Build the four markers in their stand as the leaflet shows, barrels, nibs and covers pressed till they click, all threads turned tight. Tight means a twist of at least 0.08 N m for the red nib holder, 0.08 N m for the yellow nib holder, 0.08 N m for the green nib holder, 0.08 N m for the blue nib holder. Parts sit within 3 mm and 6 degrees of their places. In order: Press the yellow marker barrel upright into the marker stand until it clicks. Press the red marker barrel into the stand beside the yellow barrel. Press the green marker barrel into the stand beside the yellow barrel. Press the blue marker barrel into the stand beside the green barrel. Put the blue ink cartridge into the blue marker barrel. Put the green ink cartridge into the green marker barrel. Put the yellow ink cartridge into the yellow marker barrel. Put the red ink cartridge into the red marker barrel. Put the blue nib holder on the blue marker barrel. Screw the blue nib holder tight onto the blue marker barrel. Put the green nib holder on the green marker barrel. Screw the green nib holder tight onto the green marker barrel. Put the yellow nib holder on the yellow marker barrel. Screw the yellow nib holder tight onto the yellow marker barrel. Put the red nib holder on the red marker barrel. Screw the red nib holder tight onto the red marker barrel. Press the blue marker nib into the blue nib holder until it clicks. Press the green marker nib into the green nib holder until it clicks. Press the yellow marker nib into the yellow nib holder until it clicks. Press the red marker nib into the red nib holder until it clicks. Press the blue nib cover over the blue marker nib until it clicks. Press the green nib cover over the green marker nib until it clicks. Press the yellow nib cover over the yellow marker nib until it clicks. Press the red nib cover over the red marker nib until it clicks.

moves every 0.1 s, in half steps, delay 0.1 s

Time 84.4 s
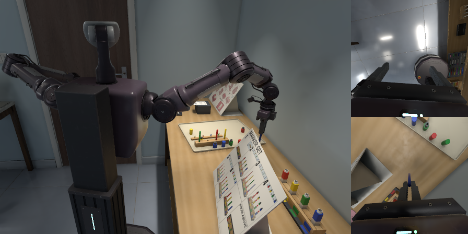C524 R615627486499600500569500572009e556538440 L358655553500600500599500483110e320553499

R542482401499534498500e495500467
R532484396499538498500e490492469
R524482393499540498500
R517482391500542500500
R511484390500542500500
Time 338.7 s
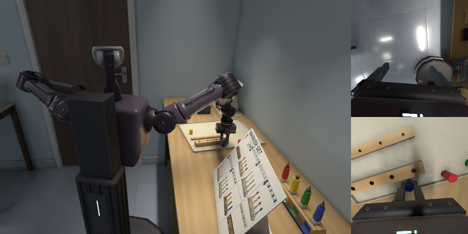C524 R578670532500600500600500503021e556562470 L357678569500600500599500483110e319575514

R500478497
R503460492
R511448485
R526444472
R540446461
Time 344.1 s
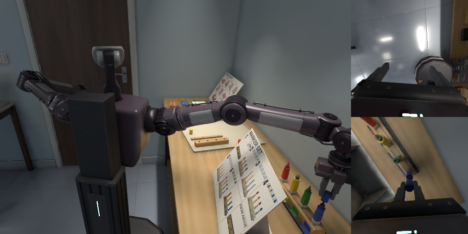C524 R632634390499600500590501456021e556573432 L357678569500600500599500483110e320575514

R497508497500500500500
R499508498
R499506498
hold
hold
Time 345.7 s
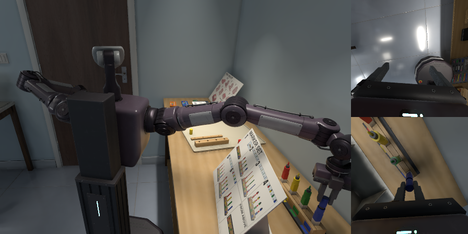C524 R631640390500600500590500456021e556574431 L357678569500600500599500483110e320575514

R499508498
R499510498
R499510498
R499514498
R499518498
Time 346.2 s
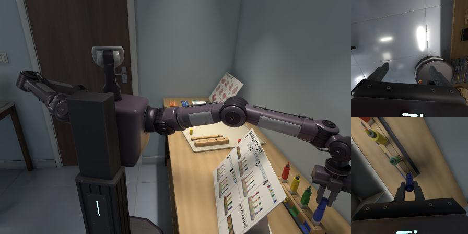C524 R631641390500600500590500456021e556575431 L357678569500600500599500483110e320575514

R499522498e504512499
R499526498
R503502497500500500500
R502502499501500502500
hold
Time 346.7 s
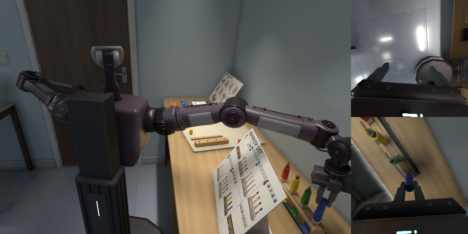C524 R631641389500600500590500455021e557576431 L357678569500600500599500483110e320575514

hold
hold
hold
R499502498500500500513
hold
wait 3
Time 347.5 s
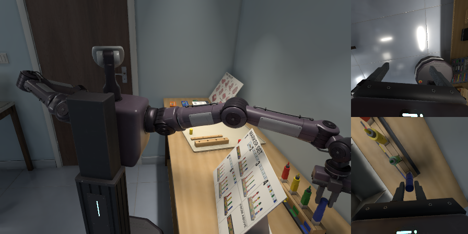C524 R631642389500600500590500455033e557576431 L357678569500600500599500483110e320575514

R497498500
R497496500
R499488498
R499478498
R497462500
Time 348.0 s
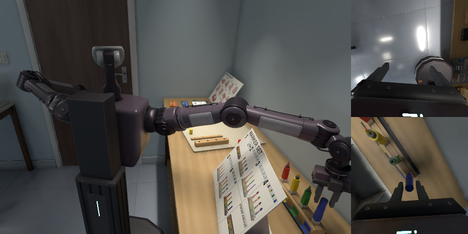C524 R632640390500600500590500455034e557575431 L357678569500600500599500483110e320575514

R497448505
R495448528
R493458553500498500503
R490474577500496500500
R490486593500496500500
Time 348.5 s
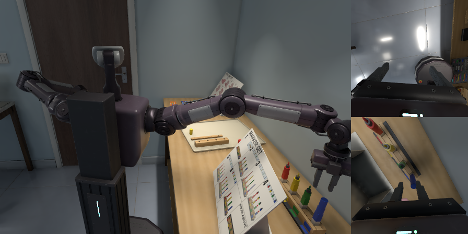C524 R631629398500600500590500456034e555568435 L357678569500600500599500483110e320575514

R489496601501496502500
R489504604501494502500
R489506607
R489506607502496499500
R489506607502494499500
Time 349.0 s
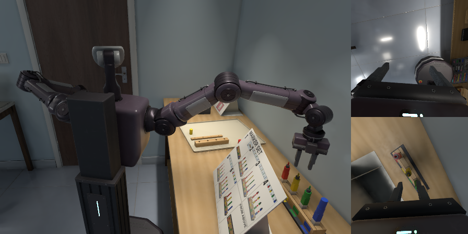C524 R629629427500600499592500460037e549555441 L357678569500600500599500483110e320575514

R488504605
R487504608501496502500e503496519
R489506607501494502500
R490508606
R489508607502496499500
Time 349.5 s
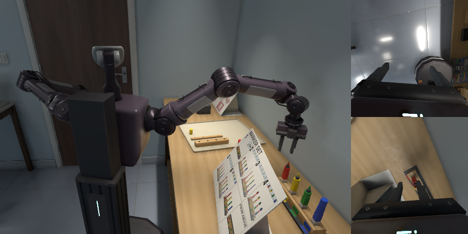C524 R626632460500600499594500465037e548552448 L357678569500600500599500483110e320575514

R489510607502494499500
R488514605
R489518607501496502500
R490518606503496500500
R489522604502496499500
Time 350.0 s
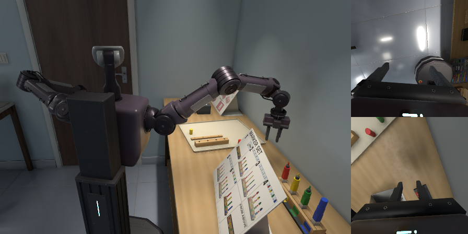C524 R624636490500600500595500469037e552554460 L357678569500600500599500483110e320575514

R488526603502494499500
R489530601
R489532601500496500500
R489534601500496500500
R489534601502494499500
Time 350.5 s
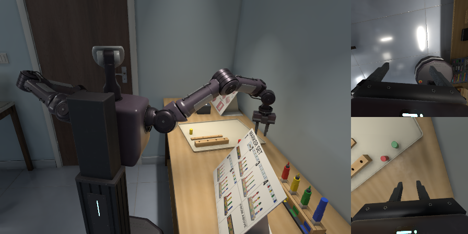C524 R621644516500600499596500473037e554559474 L357678569500600500599500483110e320575514

R491534597
R490536593503496500500
R491536579
R493536559502496499500
R495532534
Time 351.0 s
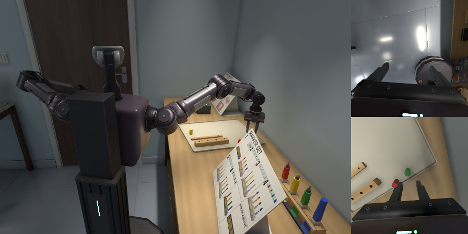C524 R619656543500600499597500477037e553572495 L357678569500600500599500483110e319575514

R498528510
R500522500
R499516496
R499510498
R499504498
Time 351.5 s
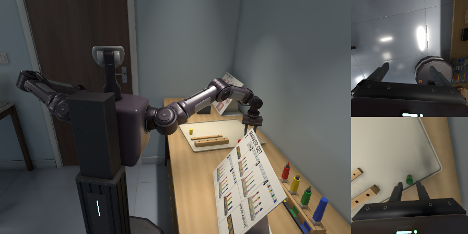C524 R619662544500600500597500477037e554575496 L357678569500600500599500483110e319575514

R499500498
hold
hold
R499508498
R499520498
R500528497
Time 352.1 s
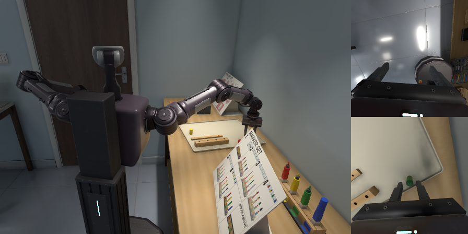C524 R619665545500600500597500477037e554577497 L357678569500600500599500483110e319575514

R499528498
R499520498
R499510498
R497504497
hold
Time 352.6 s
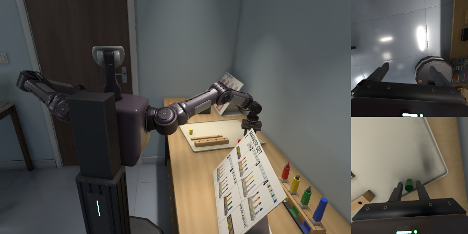C524 R619670544500600500597500477037e555579497 L357678569500600500599500483110e319575514

hold
R499498498500500500475
hold
hold
hold
hold
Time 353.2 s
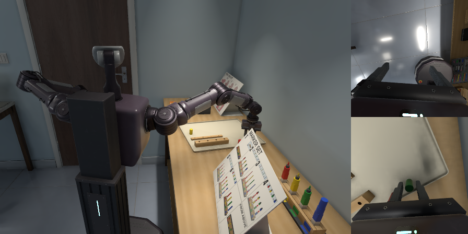C524 R619671545500600500597500477027e555579497 L357678569500600500599500483110e319575514

hold
R499496498
R499488498
R497476497
R497460490e497488497
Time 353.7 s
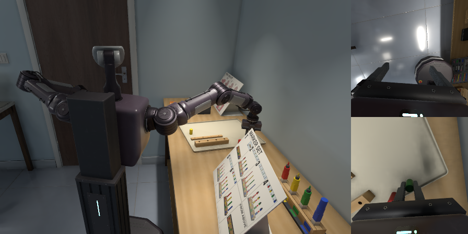C524 R619669545500600500597500477021e555578497 L357678569500600500599500483110e319575514

R499446480500502500500
R502442462
R502442443500502500500
R503446426500504500500
R505450414498504501500
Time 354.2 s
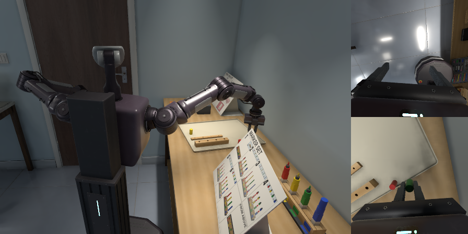C524 R620655535500600501597500476021e555567486 L357678569500600500599500483110e319575514

R507454407498504501500
R506454403498506501500
R506456400
R508458398499504498500
R508460398499506498500
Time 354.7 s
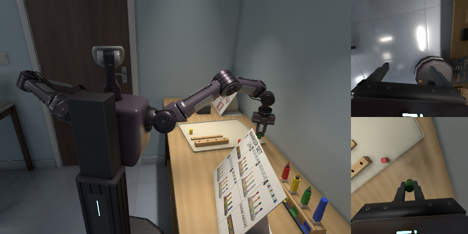C524 R622644512500600501596501472021e555560472 L357678569500600500599500483110e319575514

R507462397498506501500
R505466395498504501500e490486451
R507470397500504500500
R508474396500506500500
R508476393499506498500
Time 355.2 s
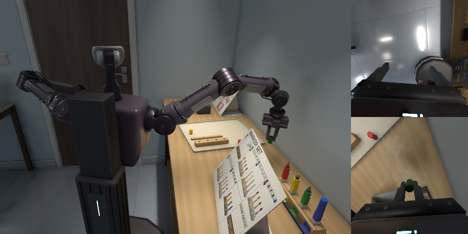C524 R624635484500600501595500468021e551554455 L357678569500600500599500483110e320575514

R507478394497506500500
R507482394
R508484393500504500500
R508486393500506500500
R507486391500506500500
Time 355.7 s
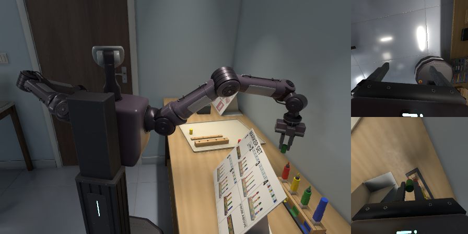C524 R627629452500600501593501462021e548552445 L357678569500600500599500483110e320575514

R507488394499504498500
R507488394499504498500
R507486394500506500500
R507488397500506500500
R507492404499504498500e521532490
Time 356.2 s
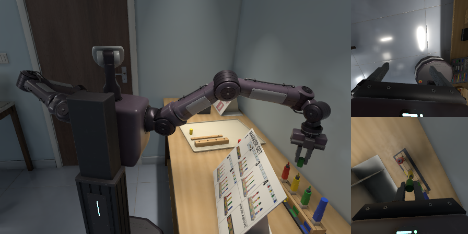C524 R629626423500600501591501458021e550556441 L357678569500600500599500483110e320575514

R504504425499504498500
R503516448
R499522472
R498524491
R499520498
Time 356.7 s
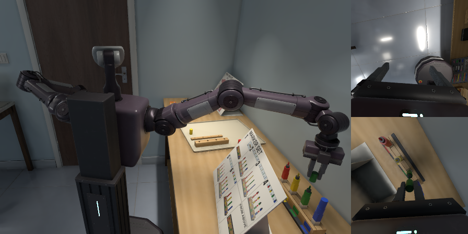C524 R630630408500600500590500456021e552562438 L357678569500600500599500483110e320575514

R499514498
R499508498
R497504500
hold
hold
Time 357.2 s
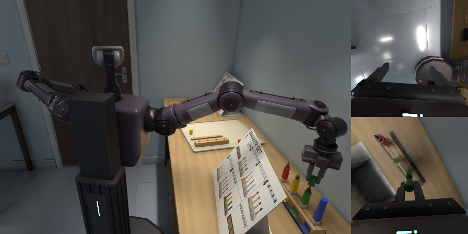C524 R630633408500600500590500456021e553563437 L357678569500600500599500483110e320575514

R497498497
hold
R499500498
R497504500
R498508501
R498508501
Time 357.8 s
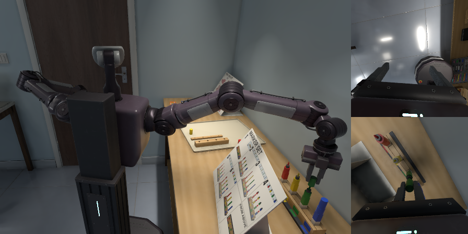C524 R630634408500600500590500456021e553563436 L357678569500600500599500483110e320575514

R497510500
R499508498
R499504498
R497502497
hold
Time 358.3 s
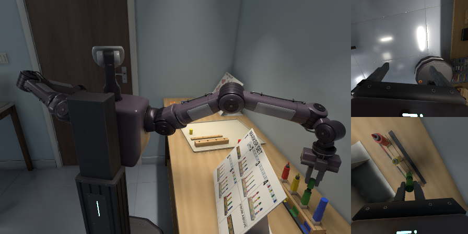C524 R630636408500600500590500456021e553563436 L357678569500600500599500483110e320575514

hold
hold
R497500500
hold
R499500498
hold
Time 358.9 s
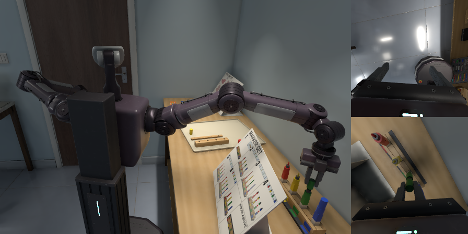C524 R630637408500600500590500456021e553564436 L357678569500600500599500483110e320575514

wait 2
R497500500
R497502500
R499502498
R499504498
R499508498
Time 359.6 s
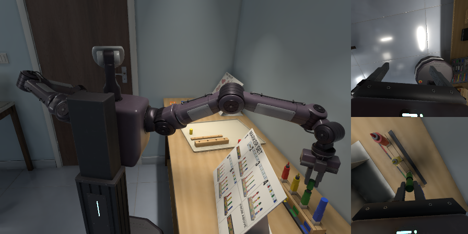C524 R630637408500600500590500456021e553564435 L357678569500600500599500483110e320575514

R499508498
R497508497
R497510497
R497510500
R497510500
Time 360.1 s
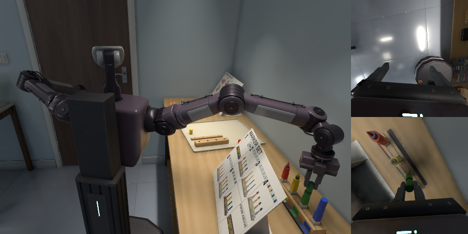C524 R630641408500600500590500456021e553565434 L357678569500600500599500483110e320575514

R499508498
R499510498
R499514498
R499518498
R499522498
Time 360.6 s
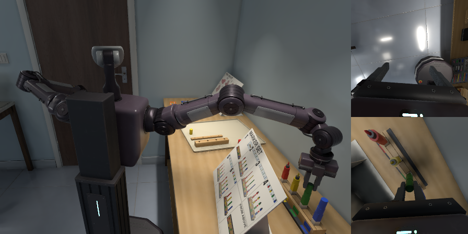C524 R630642408501600500590499456021e553565434 L357678569500600500599500483110e320575514

R500528500
R502502499
hold
hold
hold
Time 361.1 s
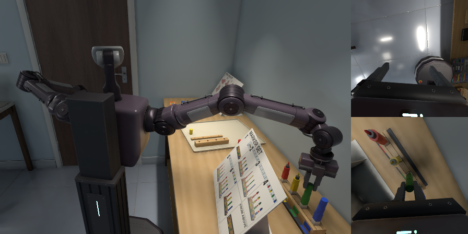C524 R630642408500600500590500456021e553565434 L357678569500600500599500483110e320575514

hold
hold
R499502498500500500514
hold
hold
hold
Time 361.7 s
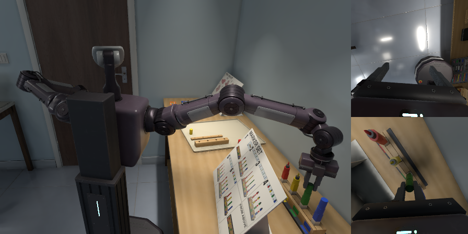C524 R630642408500600500590500456032e553565434 L357678569500600500599500483110e320575514

R499494498
R499486498
R497474500
R498458501
R496450511
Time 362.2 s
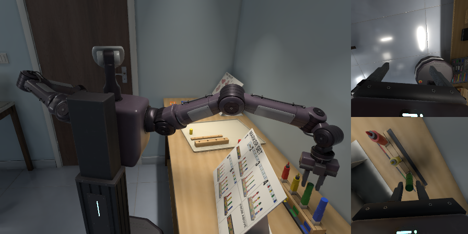C524 R630640408500600500590500456035e553564435 L357678569500600500599500483110e320575514

R493454532
R490464556
R487480577
R486496591
R485506600
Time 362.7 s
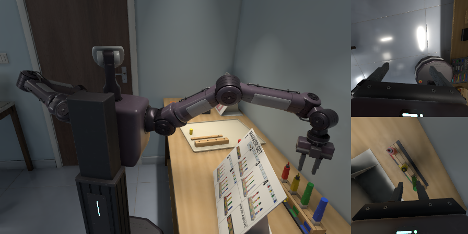C524 R629630423500600500590500456035e548555440 L357678569500600500599500483110e320575514

R484510601501502502500
R485512602e498496507
R485512602e504500507
R483512604e505502512
R482512602500500500500
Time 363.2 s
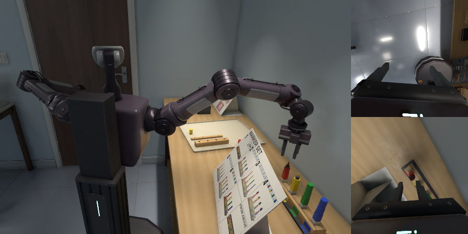C524 R625633452500600500589500455035e548553443 L357678569500600500599500483110e320575514

R479514602
R475514600
R468512598
R461512596
R453514593502502499500
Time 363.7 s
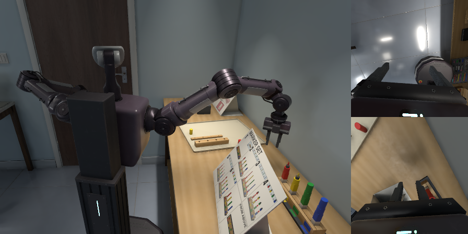C524 R619637480500600499589500455035e550554449 L357678569500600500599500483110e320575514

R445514589
R438512585
R434512580
R428514575
R422514572
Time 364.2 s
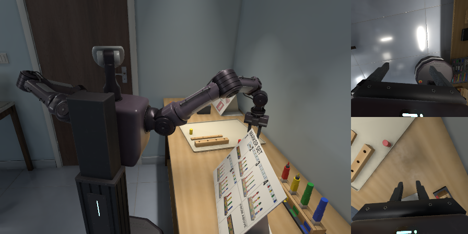C524 R603641505500600500589500454035e551555451 L357678569500600500599500483110e320575514

R421512570
R421512568
R421514568
R419514569501502502500
R421514568
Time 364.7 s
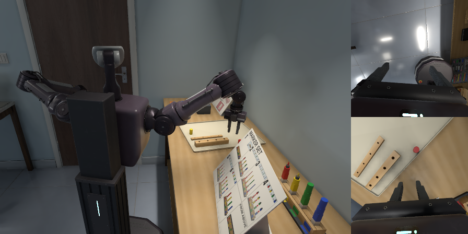C524 R581645525500600500589499454035e553557458 L357678569500600500599500483110e320575514

R421512568
R421512568
R419512569
R419514569
R421514568
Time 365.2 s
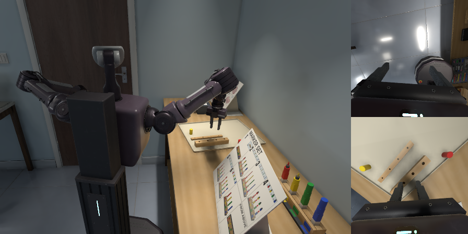C524 R559649544500600500588500453035e551556474 L357678569500600500599500483110e320575514

R422512569
R422512569e480512575
R423514566e488530576
R430516560501502502500e485528571
R447520548e483526560
